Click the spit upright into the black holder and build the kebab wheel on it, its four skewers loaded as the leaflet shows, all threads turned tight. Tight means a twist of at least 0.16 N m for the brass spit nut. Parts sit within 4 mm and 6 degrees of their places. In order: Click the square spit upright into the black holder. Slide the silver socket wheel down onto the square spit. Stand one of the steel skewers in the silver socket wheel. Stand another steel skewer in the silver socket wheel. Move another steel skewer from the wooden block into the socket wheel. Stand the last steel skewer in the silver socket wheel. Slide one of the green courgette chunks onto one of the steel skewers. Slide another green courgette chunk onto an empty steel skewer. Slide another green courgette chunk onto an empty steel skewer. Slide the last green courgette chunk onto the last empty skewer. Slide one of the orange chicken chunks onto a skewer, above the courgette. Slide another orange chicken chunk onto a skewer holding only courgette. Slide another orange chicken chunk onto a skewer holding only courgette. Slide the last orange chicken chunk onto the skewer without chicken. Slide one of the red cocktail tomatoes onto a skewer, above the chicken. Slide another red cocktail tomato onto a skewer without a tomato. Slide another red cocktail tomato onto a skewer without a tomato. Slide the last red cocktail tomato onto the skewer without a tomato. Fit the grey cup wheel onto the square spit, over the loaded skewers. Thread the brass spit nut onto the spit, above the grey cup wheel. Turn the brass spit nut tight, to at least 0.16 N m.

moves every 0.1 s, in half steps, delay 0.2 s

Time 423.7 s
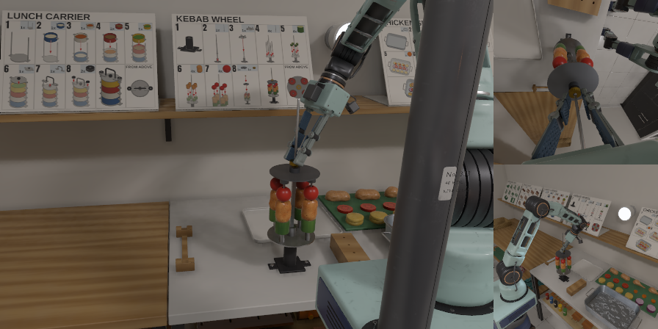C519 R532574483458587476550501414026e572474422

R498502499498600499500
R498502499498598499500
R498502499497596501500
R500502500497584501500
R500502500497568501500
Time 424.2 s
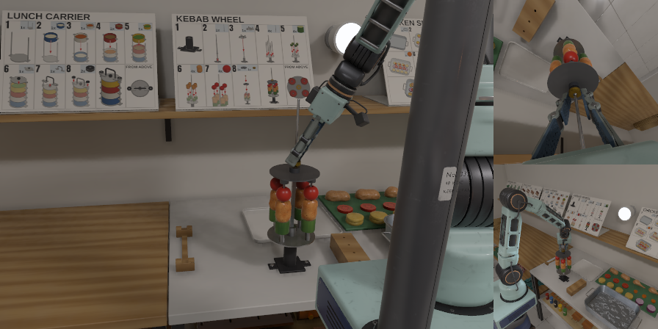C519 R531574482459587525449501414026e571463397

R500502500499556502500
R500502500499546502500
R500502500499540502500
R498502499497538501500
R498502499497538501500
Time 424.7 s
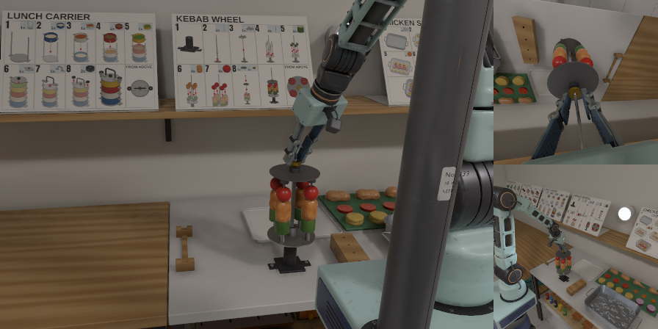C519 R531574482478587544411501454026e569461385

R498502499499538502500
R498502499499542502500
R498502499499548502500
R498502499499558502500
R497502501499570502500
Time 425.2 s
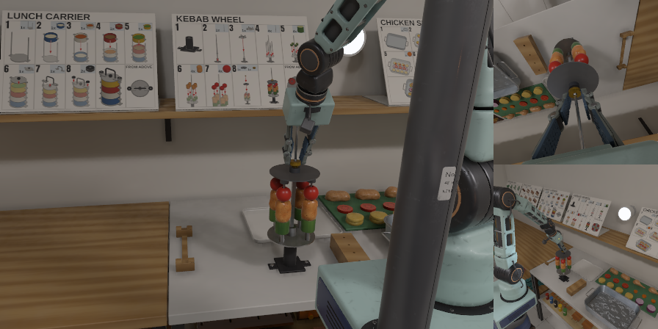C519 R531574482495587549400500490026e567461385

R497502501499584502500
R499502502499594502500
R499502502500602500500
R499502502500604500500
R499502502502604501500e441544574
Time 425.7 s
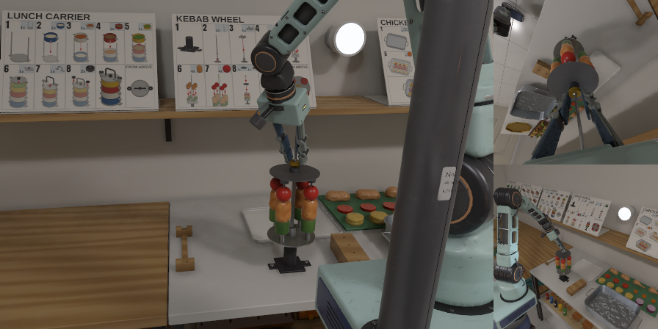C519 R531574482525587541415500552026e556464395

R499502502502604501500
R499502502502600501500
R499502502502602501500
R501502503502598501500
R501502503502592501500
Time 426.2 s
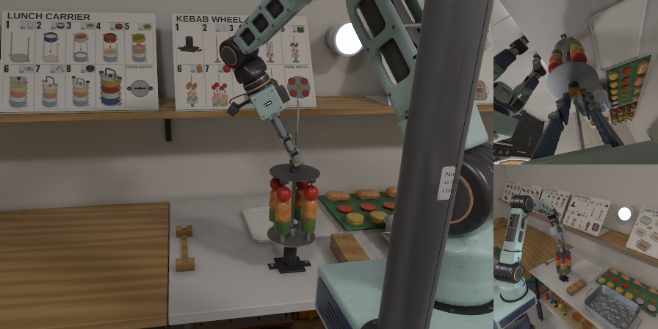C519 R531574483549587498504500600026e540477415

R499502502503570499500
R499502502503546499500
R499502502502522501500
hold
hold
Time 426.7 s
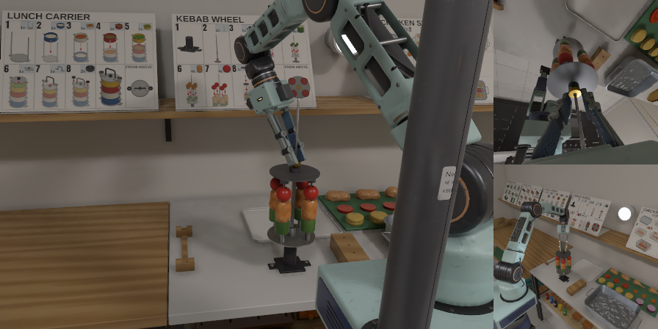C519 R531574483538587470563500577026e537487427

R499502502500500500513
hold
hold
hold
R501498498502492501500
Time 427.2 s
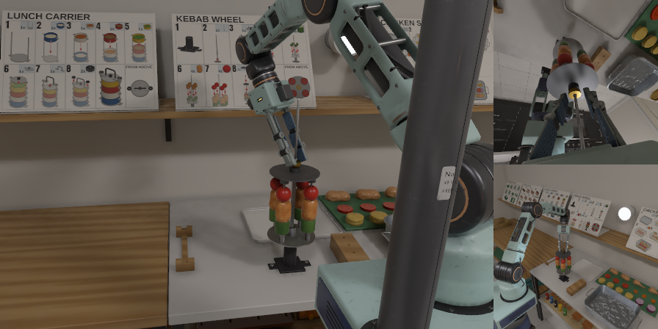C519 R530574483538587469564500577039e537488428

R498500499500472500500
R498500499500446500500
R498500499500422500500
R499498497500404500500
R499498497500398500500e536442433
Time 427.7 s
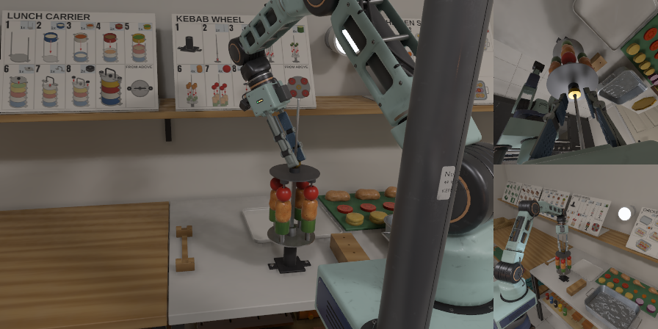C519 R530574483544588481540500592039e536485424

R501498498502400501500
R501498498501400503500
R499498497499400502500
R501498498500400500500
R503500499500400500500
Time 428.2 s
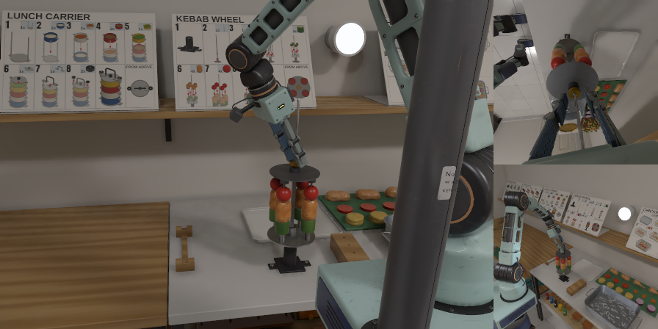C519 R531574482541588526448499585039e546471406

R501500498500398500500
R501500498499408502500
R500500500499422502500
R500500500500436500500
R502498501500446500500
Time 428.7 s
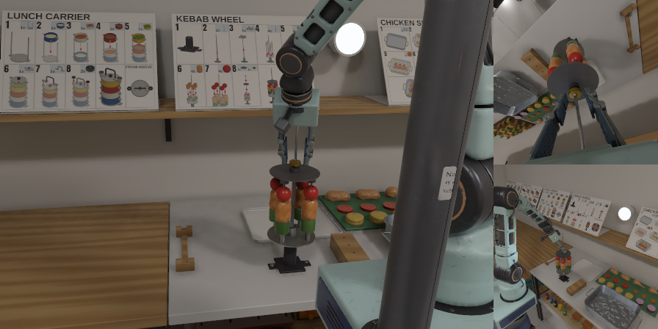C519 R531574482509587548402500518039e563462389

R502498501500454500500
R501500503498458499500
R500502500498462499500
R500502500500462500500
R500500500500460500500
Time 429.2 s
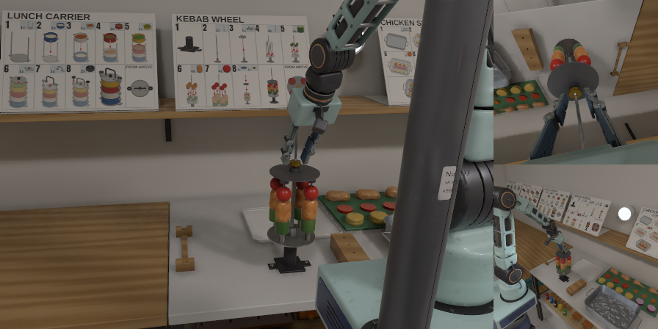C519 R531574482484587546406500467039e568461385

R500500500500456500500
R500500500500448500500
R499500502500436500500
R499500502500422500500
R501500503500408500500e503518573
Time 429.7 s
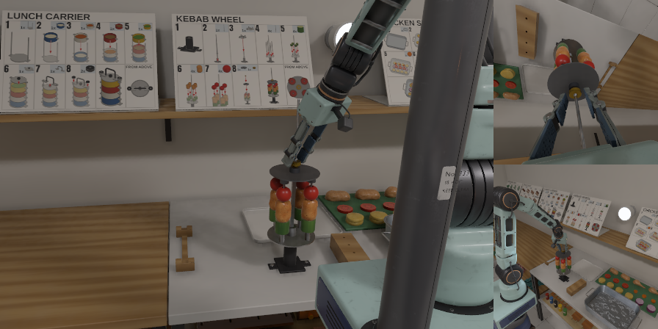C519 R531574482467588535428500431039e570461388

R501500503499400502500
R498502503499396502500
R501502503502398501500
R502502501502396501500
R498502499500398500500
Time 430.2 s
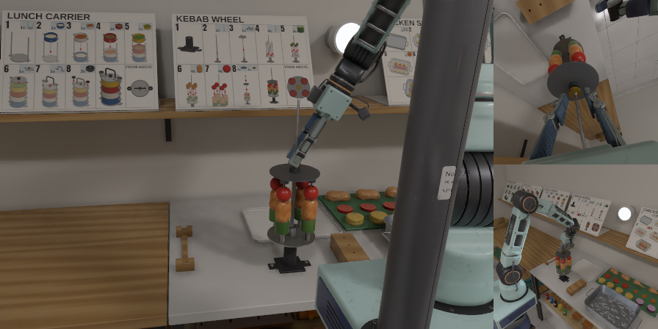C519 R531574483452588496507500400039e571467408

R497502501500400500500
R497500501500400500500
R497500501500406500500
R498500499500420500500
R498502499500444500500
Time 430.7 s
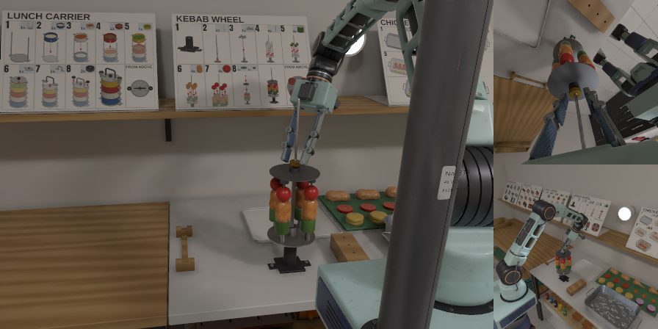C519 R531574483475588459586500448039e569481431

R500500500500468500500
hold
R500500500500498500461
hold
hold
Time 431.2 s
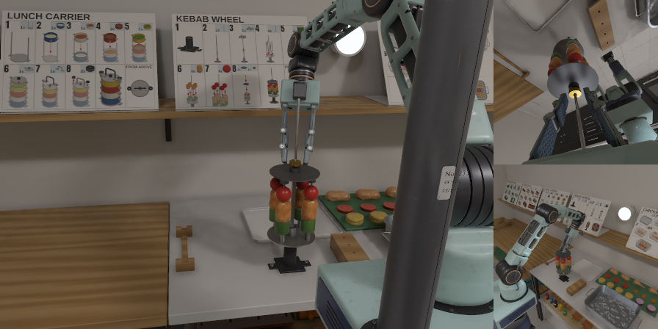C519 R531574483492588453599500483039e565487438

hold
hold
hold
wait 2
R500500500500520500500
R500500500500544500500
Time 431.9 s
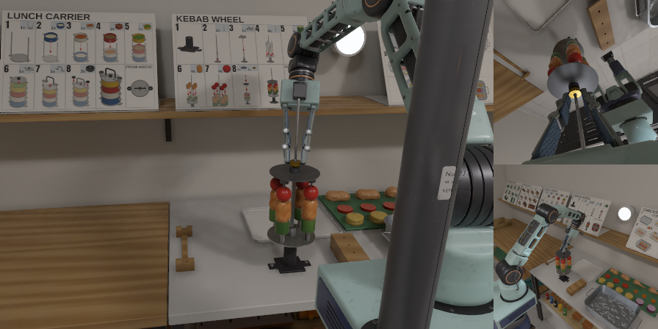C519 R531574483492588453599500483026e565487438

R501502498500570500500e521466466
R501502498500588500500
R501502498500598500500
R501502498498600499500
R498502499498602499500
